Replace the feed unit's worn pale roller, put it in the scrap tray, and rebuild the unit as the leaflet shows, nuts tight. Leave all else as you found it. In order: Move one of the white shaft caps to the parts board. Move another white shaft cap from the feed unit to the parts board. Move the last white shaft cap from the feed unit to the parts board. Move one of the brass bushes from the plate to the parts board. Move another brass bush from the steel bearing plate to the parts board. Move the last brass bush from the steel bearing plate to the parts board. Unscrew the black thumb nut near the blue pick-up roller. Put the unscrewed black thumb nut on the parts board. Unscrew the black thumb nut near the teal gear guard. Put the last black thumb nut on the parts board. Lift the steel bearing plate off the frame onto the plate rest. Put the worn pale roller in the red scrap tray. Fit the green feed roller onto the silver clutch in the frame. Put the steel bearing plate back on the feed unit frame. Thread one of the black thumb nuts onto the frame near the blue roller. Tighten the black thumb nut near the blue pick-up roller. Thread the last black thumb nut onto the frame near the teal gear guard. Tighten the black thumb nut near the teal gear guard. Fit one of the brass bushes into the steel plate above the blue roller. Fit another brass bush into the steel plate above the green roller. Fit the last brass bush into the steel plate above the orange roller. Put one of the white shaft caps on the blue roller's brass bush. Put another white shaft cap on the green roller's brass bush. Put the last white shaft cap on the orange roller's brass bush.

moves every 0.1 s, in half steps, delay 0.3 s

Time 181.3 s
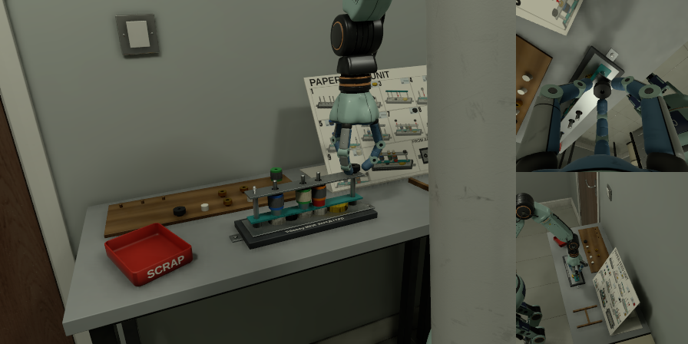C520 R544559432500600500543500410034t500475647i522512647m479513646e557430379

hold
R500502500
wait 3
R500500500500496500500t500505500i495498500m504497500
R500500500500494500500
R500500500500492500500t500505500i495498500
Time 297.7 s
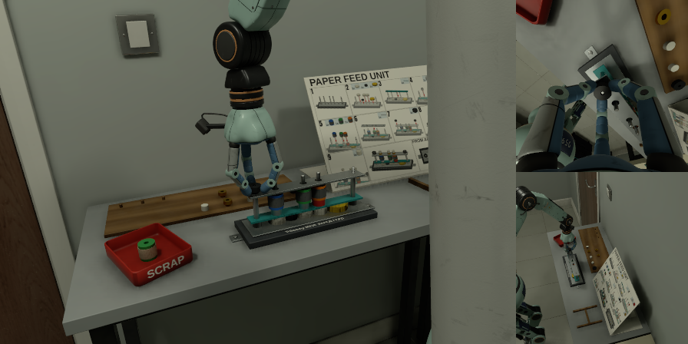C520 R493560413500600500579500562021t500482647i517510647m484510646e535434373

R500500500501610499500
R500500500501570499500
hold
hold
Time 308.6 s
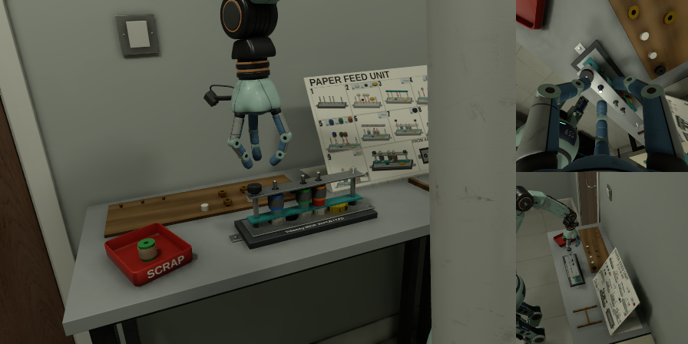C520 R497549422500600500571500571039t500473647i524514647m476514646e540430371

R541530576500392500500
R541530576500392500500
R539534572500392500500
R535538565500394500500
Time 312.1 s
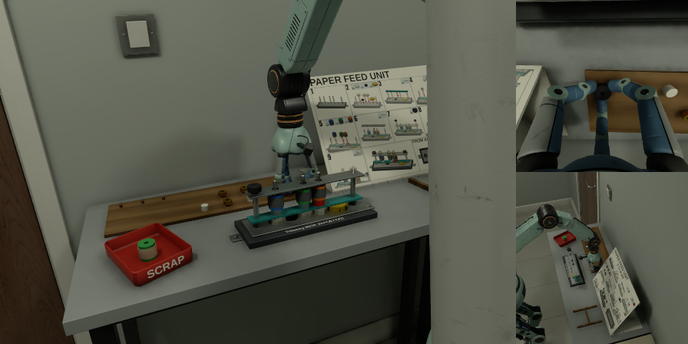C520 R515580458500600499402500520022t500482646i516509646m482510646e540458401

R516428482500438500500
R533430468500422500500
R551438454499414499500t500512495i484491492m515491492
R560446444499414499500
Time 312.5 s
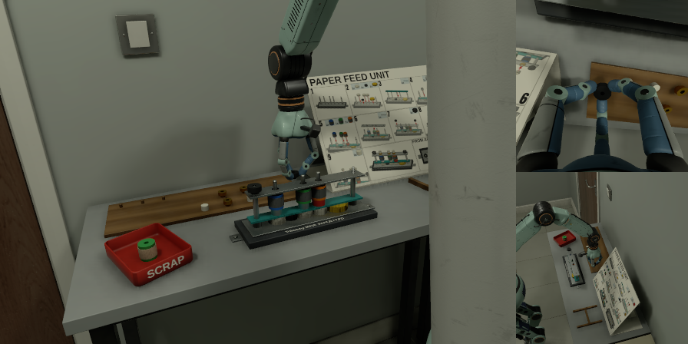C520 R516569458500600500400500500022t500483646i516509646m482510646e542452398

R563452441499416499500
R566452438499414499500
R562458443499420499500
R555464447499428499500
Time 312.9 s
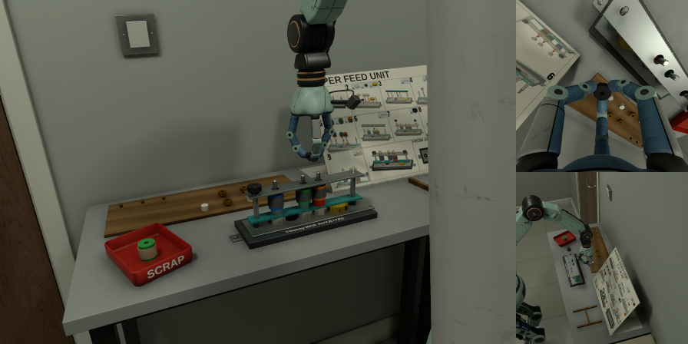C520 R527556447500600501420500441021t500483646i516509646m482510646e549438387

R542486457497430497500
R531516469497424497500
R519534482497438500500
R510538493497468500500
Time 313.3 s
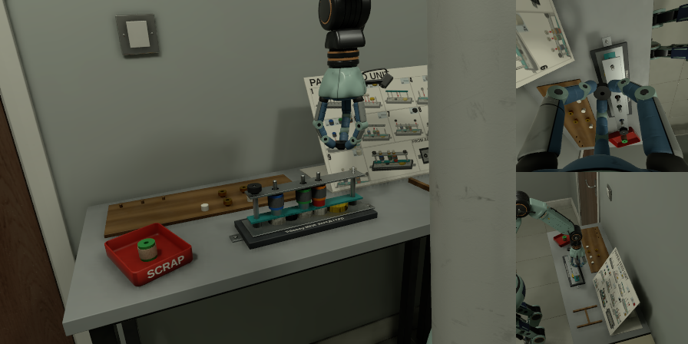C520 R540547435500600501466501406021t500483646i516509646m482510646e557427374

R503528500500490500500
R500512500t500510495i487492493m513493493
R500502500t500508496i490493495m510494495
hold
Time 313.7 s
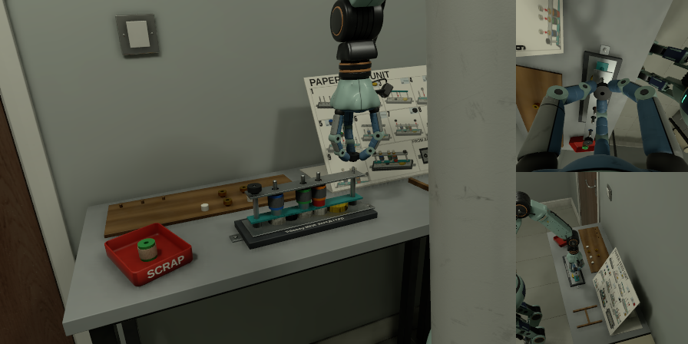C520 R544554432500600499501499400021t500483646i516509646m482510646e558427375

hold
R500502500
R501504501
R501506501
R500506503
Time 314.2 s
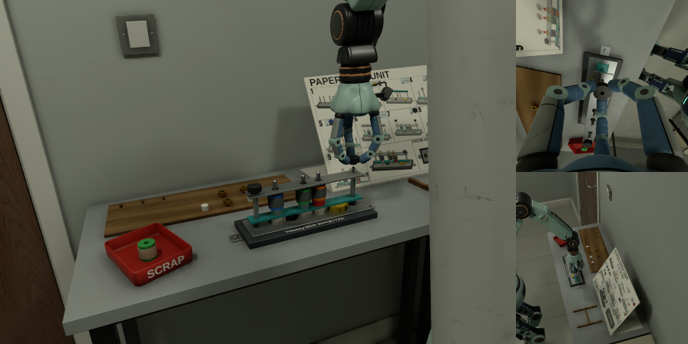C520 R544555432500600500501500400022t500482646i517509646m482510646e558428376

R500506500
hold
R500504500
hold
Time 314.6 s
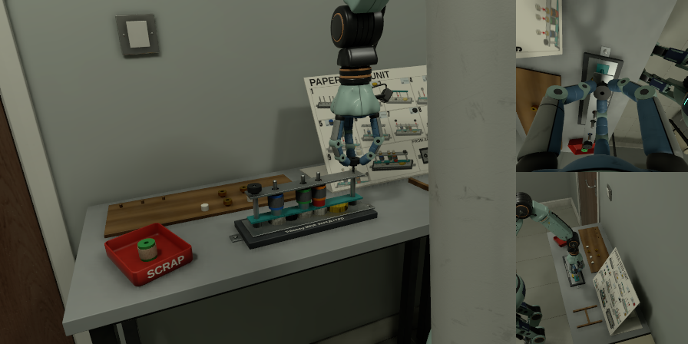C520 R544556433500600500501500400022t500482646i517509646m482510646e557429377

R500504500
R500504500
R500506500
R500506500
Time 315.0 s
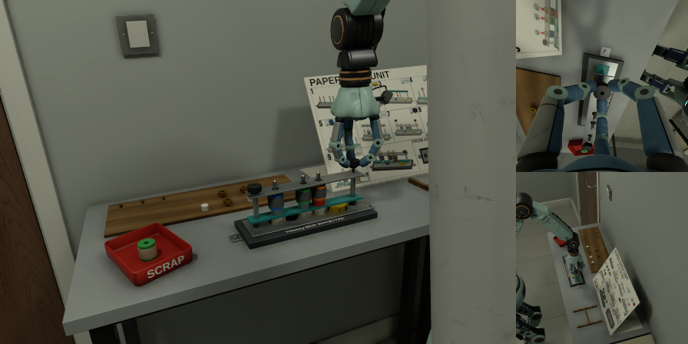C520 R544557433500600500501500400022t500482646i517509646m482510646e557429377

R500506500
R500506500
R500506500
R500506500
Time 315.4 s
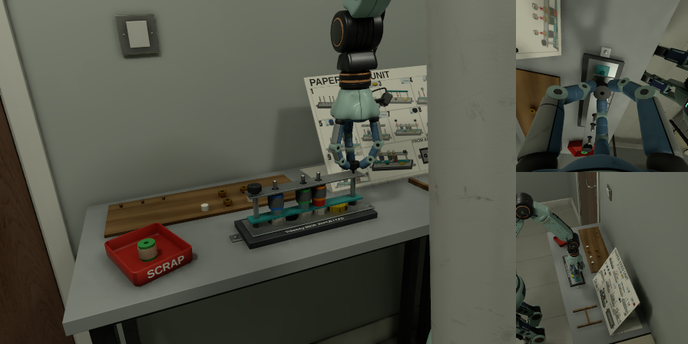C520 R544558433500600500501500400022t500482646i517509646m482510646e557429378

hold
Rt500509496i488494494m511493495
R500500500t500511495i485492492m513492493
hold
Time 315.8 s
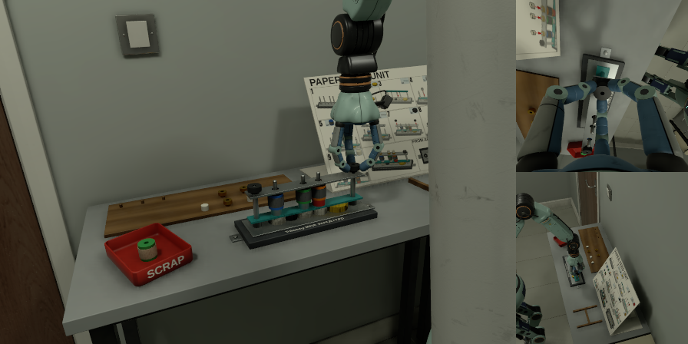C520 R544559432500600500501500400022t500482646i517509646m482510646e557430379

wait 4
R499500499500546500500
R499500499500592500500
R499500501500610500500t500512495m513491493
R499500501500610500500i484492492
R499500501500612500500
R499502501501610499500t500512494i483492491
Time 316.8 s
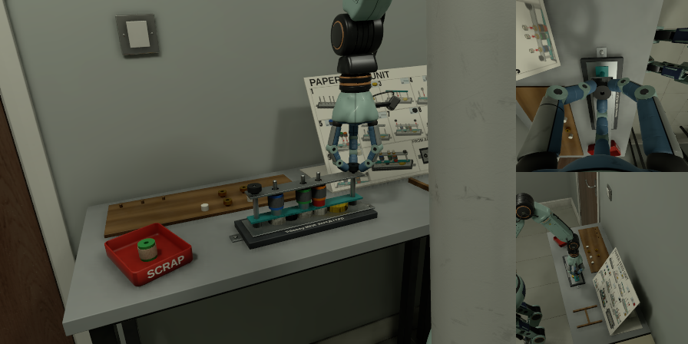C520 R544559432500600500468500405022t500482646i517508646m483510645e557430379

R499502501501610499500
R499500501501612501500
R499500501501612501500
R499500501500612500500
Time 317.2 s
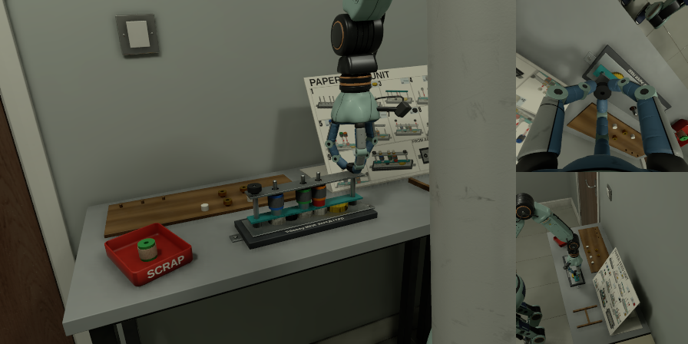C520 R544559432500600500408500460021t500482646i517508646m483510645e557430379

R500502503500610500500
R500502503500610500500
R500500503503612500500
R500500503503612500500
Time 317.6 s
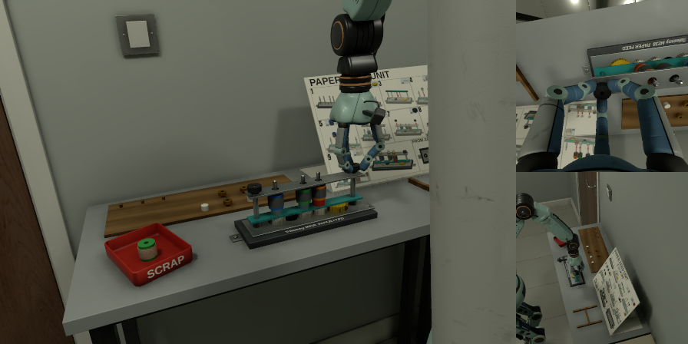C520 R544559432500600500409500542021t500482646i517508646m483510645e557430379

R500500503500610500500
R500502503500610500500
R500502503501612501500
R500500503503610500500i484493492m513491493
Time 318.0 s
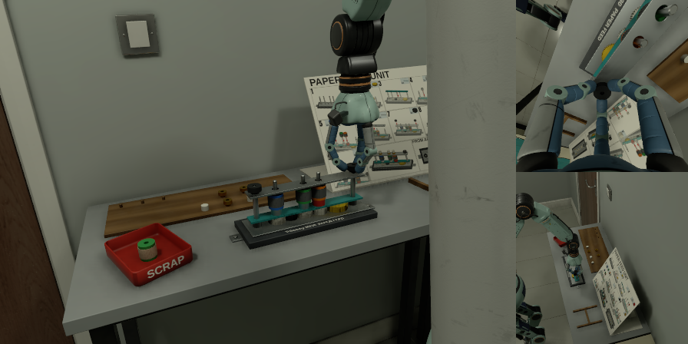C520 R544559432500600500480500598021t500482646i517508646m483510645e557430379

R501500501501610499500
R501502501500610500500
R501502501500610500500
R501500501500610500500
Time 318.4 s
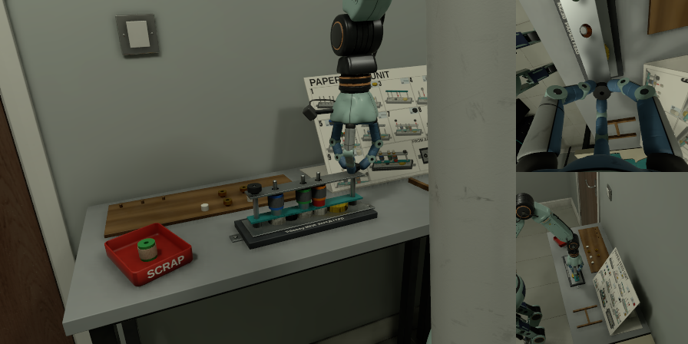C520 R544559432500600500550500586021t500482646i516508646m483509645e557430379

R501500501501612499500
R501502501501610499500
R500502500501610501500
R500500500501610501500
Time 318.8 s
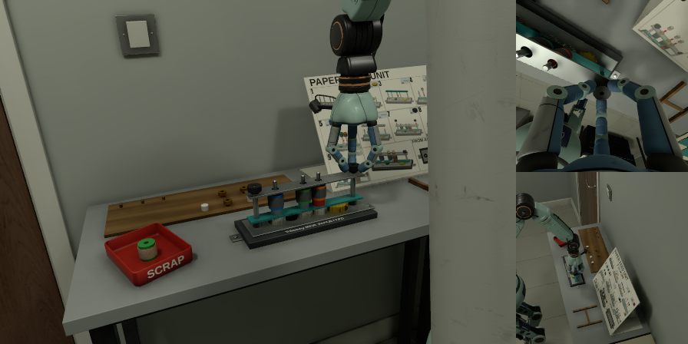C520 R544559432500600500598500521021t500482646i516509646m482509645e557430379

R500500500500612500500
R500502500500604500500
R500502500500564500500
R500500500500522500500
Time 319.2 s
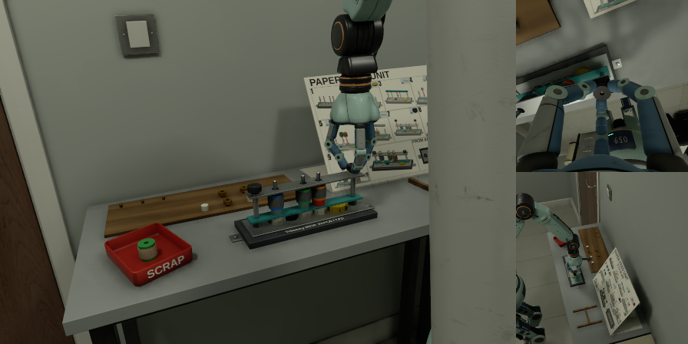C520 R544559433499600500581501441021t500482646i516509646m482509646e557430379

hold
Rt500509497i490494496m509494496
Rt500507498i492496497m507495497
R499502499499496499500t500502499i497498499m503498499
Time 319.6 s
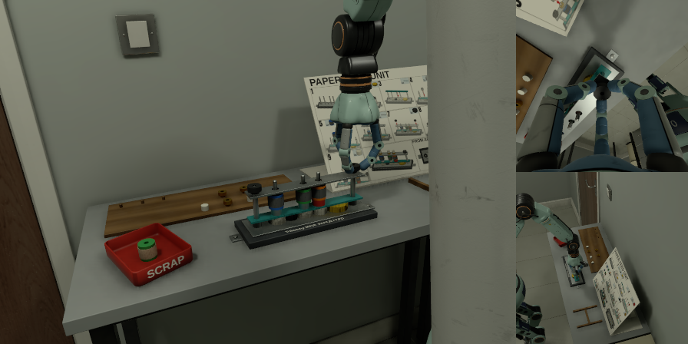C520 R544560432499600500543500410021t500482646i516509646m482509646e557430379

R499502499499492499500t500499500i500500499m499500500
R499502499500484500500t500497500i502501500m497502500
R499502499500468500500t500497500i502502500m497502500
R499502499500434500500i502501500
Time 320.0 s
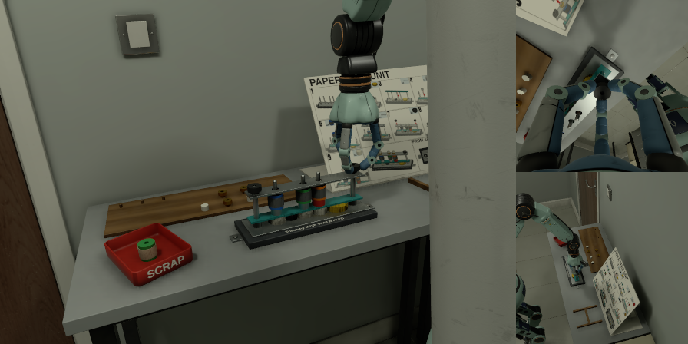C520 R544559432500600500545500411023t500481646i517509647m482509646e557430379

R499500499500402500500t500499499m500500499
R500500500500388500500m501500499
R500500500500386500500m501500500
R500500500500384500500
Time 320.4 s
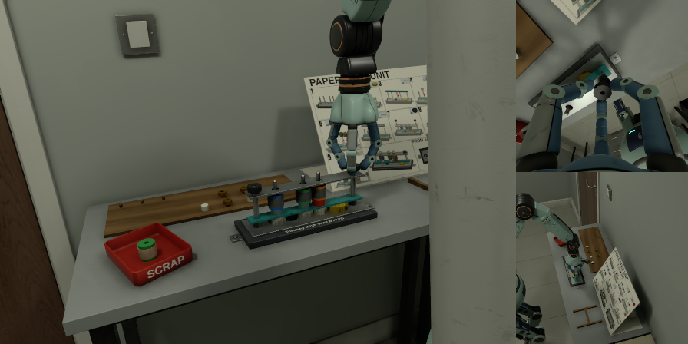C520 R544560432500600500575500434030t500478646i520511647m479511646e557430379

R500500500500384500500t500498501i501501500m499500501
R500500500499386499500m499501501
R500500500497384500500
R500500500499384501500t500499500i501501500
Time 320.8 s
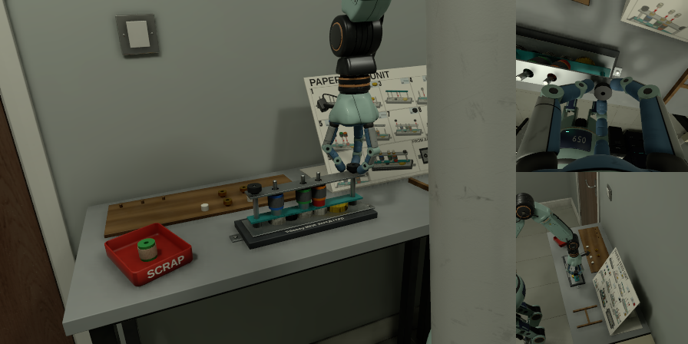C520 R544560432500600500599500514029t500478646i520511646m480511646e557430379

R501500501500384500500t500499500
R500500500500384500500
R500500500499384499500
R500500500499386499500
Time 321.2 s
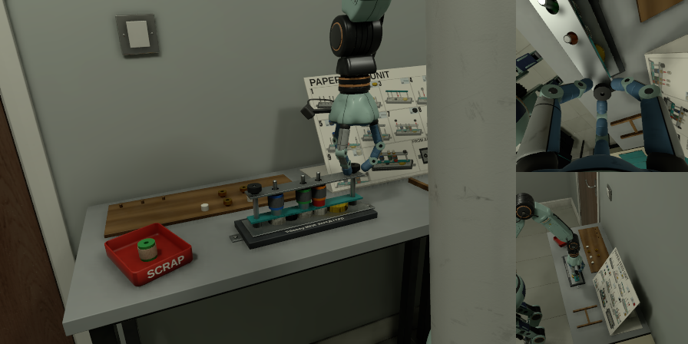C520 R544560432500600500553500585032t500476647i521512646m479512647e557430379

R500500500499384501500
R500500500499384501500
R500500500500386500500
R500500500500384500500
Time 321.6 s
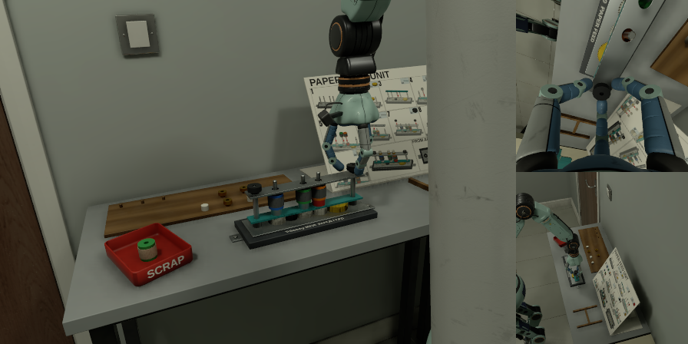C520 R544560432500600500468500595033t500475647i522513647m479512647e557430379

R500500500499384499500
R500500500499384499500
R500500500500384500500
R500500500500384500500
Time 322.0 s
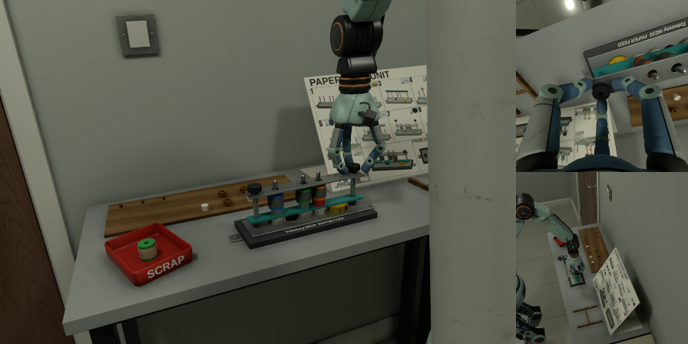C520 R544560432500600500407500536033t500475647i522513647m479512647e557430379

R500500500500384500500
R500500500500384500500
R500500500500384500500
R500500500499384499500
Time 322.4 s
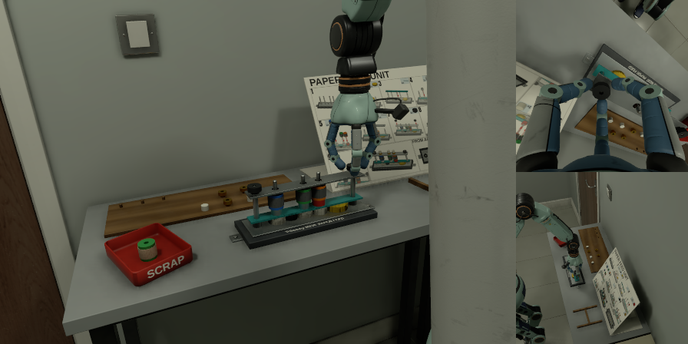C520 R544560432500600500412500452033t500475647i522513647m479512647e557430379

R500500500499392499500
R500500500500432500500
hold
hold
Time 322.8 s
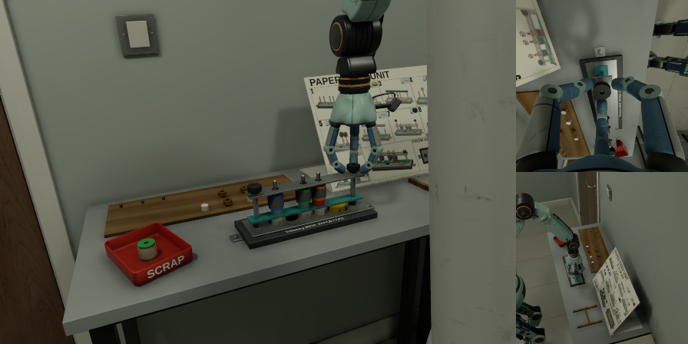C520 R544560432501600500480500402033t500475647i522513647m479512647e557430379

hold
R500500500500502500500t500505500i496498500m504498500
R500500500500506500500
R500500500500510500500t500505500i496498500m504498500
R500500500500518500500i496497500m504497500
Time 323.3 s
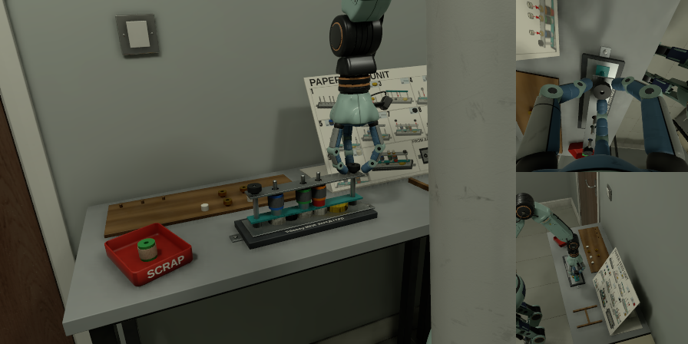C520 R544560432500600500499500400033t500475647i522513647m479512647e557430379

R500500500500556500500t500499500i500499500m504497500
R500500500500596500500t500502499i498499499m501499499
R500500500500612500500t500507497i492497496m506496496
R500500500500616500500t500513495i486494493m512492493
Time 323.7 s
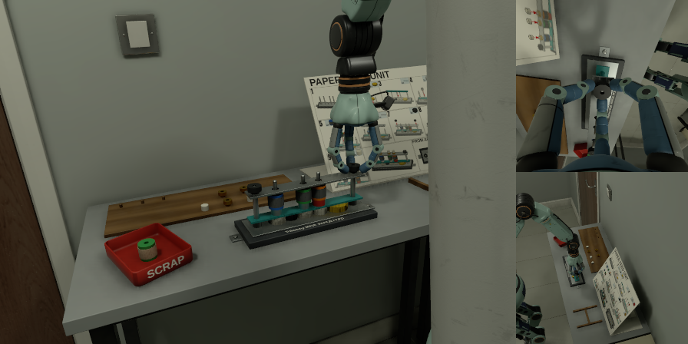C520 R544560432500600500491500400025t500480647i518511647m483510647e557430379

R500500500500616500500t500515493i483492491m515490491
R501500499500616500500t500514494
R500500500501618499500
R499498499501618499500m515490491
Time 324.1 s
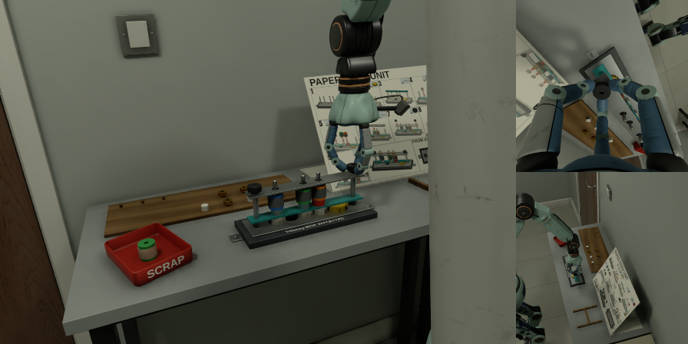C520 R544560432500600500423500436023t500480647i517509646m484510646e557430379

R499498499501618501500i485491492
R499500499501618501500
R500500500500616500500
R499500499500618500500
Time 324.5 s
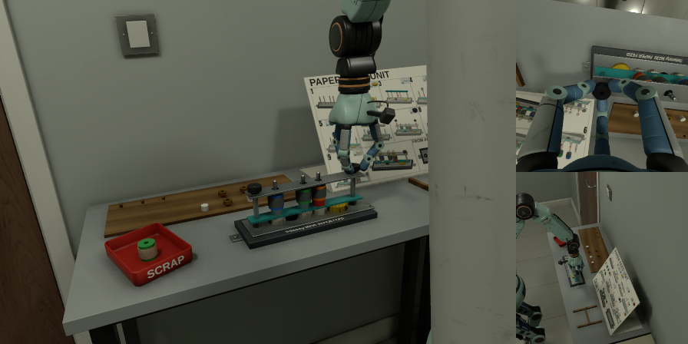C520 R544560432501600500402501519022t500481646i516510646m484509646e557430379

R499500499500618500500
R499498499501618501500
R499498499501616501500
R499500499500618500500
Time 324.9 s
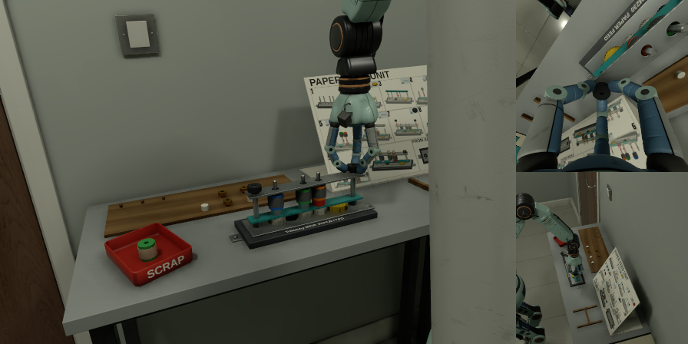C520 R544560432500600500452500588022t500481646i516510646m484509646e557430379

R499500499500618500500
R499500499501616499500
R499500499501616499500
R499500499501618501500
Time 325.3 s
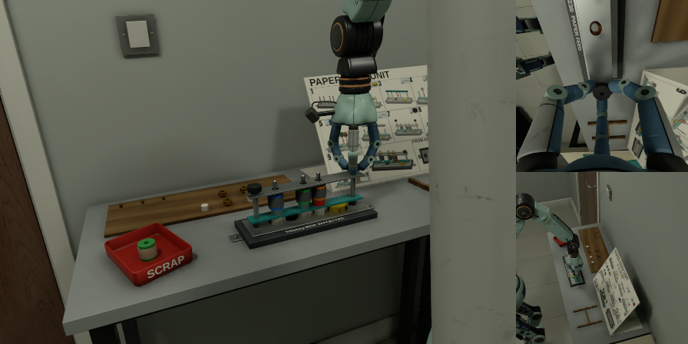C520 R544560432500600500538500592022t500481646i516510646m484510646e557430379

R500500500501618501500i486490492m516488491
R500500500500618500500
R499500499500618500500
R500500500501618499500
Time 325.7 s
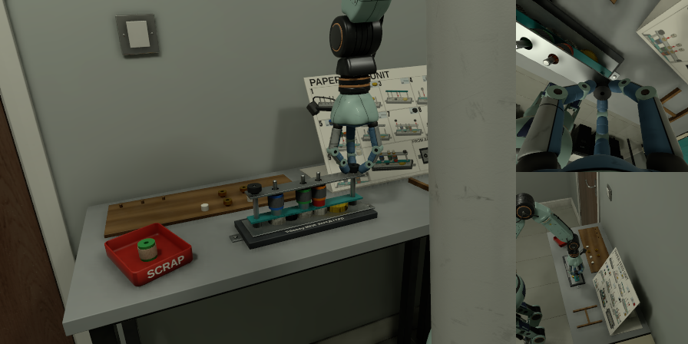C520 R544560432500600500595500530022t500482646i516510646m484510646e557430379

R500500500501616499500
R499500501500610500500
R500500500500568500500
hold
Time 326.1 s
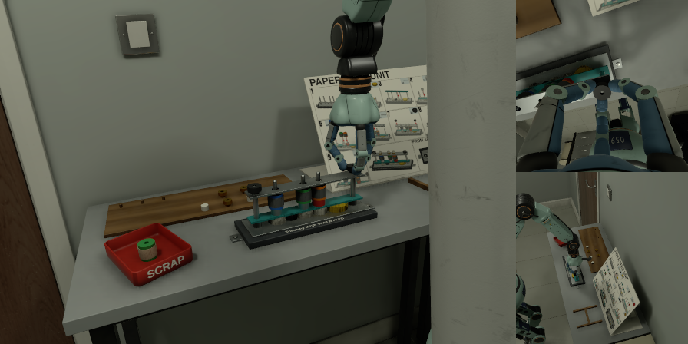C520 R544560432500600500576500435021t500481646i517510646m484510646e557430379

Rt500511495i488493494m512490493
R500500500500500500500t500509496i490494496m510491495
Rt500507497i492496497m507493496
R500500500500498500500t500503499i497498499m503498499
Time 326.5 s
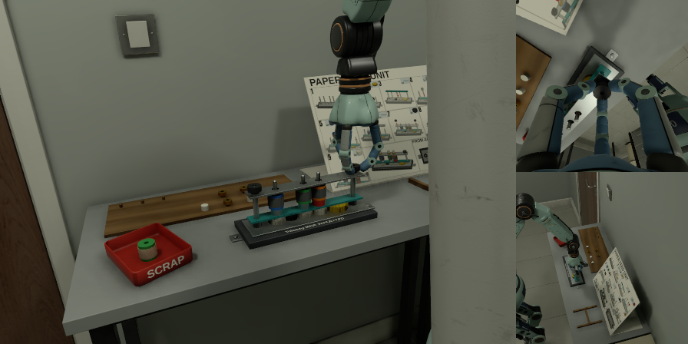C520 R544560432500600500544500410021t500481646i517510646m485509646e557430379

R500500500500492500500t500499500i501500500m500501500
R500500500500482500500t500497500i503501500m498502500
R500500500500470500500t500496500i504502500m497502500
R500500500500436500500
R500500500500402500500i501501500m497501500
